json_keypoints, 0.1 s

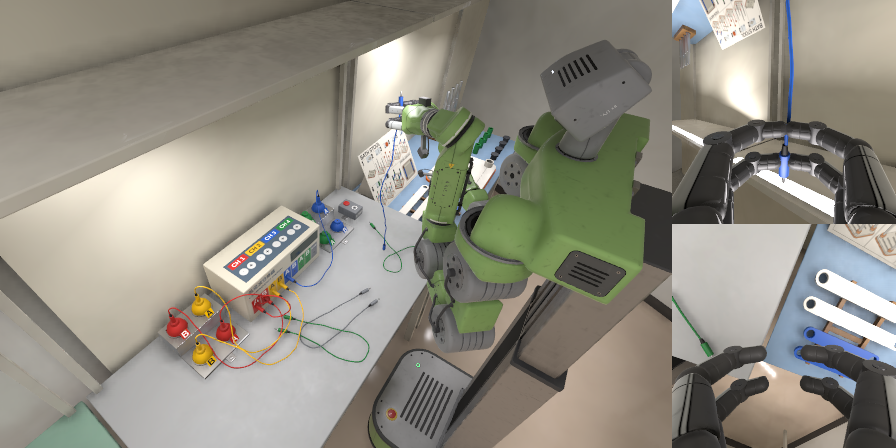R 363 -450 101, 0 0 -100, 42 -91 0, 33, tips 19 -24 130, 18 24 130, -18 24 130, -18 -25 131. L 432 -108 588, 79 -56 -26, 58 82 0, 0, tips 19 8 130, 18 -4 131, -18 -9 129, -18 11 129. Base. Camera 81 693 977, 41 -61 -68, -82 -58 3
{"right": {"points": [363.1, -450.1, 220.6, 351.6, -426.0, 100.7, 373.7, -473.7, 100.6], "thumb": [18.7, -24.1, 130.2], "index": [18.4, 24.4, 130.2], "middle": [-18.4, 24.5, 130.3], "ring": [-18.4, -24.6, 130.8]}, "left": {"points": [336.9, -40.8, 619.2, 437.3, -99.5, 588.0, 425.8, -115.9, 588.1], "thumb": [18.8, 8.2, 129.6], "index": [18.4, -4.3, 130.9], "middle": [-18.4, -9.5, 128.9], "ring": [-18.4, 11.4, 128.7]}, "base": [0.0, 0.0, 0.000]}

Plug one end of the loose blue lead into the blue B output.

{"right": {"points": [362.9, -450.2, 220.7, 351.4, -426.1, 100.7, 373.5, -473.8, 100.6], "thumb": [18.7, -24.2, 130.2], "index": [18.4, 24.7, 130.3], "middle": [-18.4, 24.7, 130.4], "ring": [-18.4, -24.9, 130.9]}, "left": {"points": [337.3, -7.3, 577.7, 436.1, -63.0, 537.3, 424.8, -79.5, 537.3], "thumb": [18.7, -10.6, 115.2], "index": [18.4, 25.0, 104.1], "middle": [-18.4, 16.7, 108.6], "ring": [-18.4, -15.4, 109.2]}}
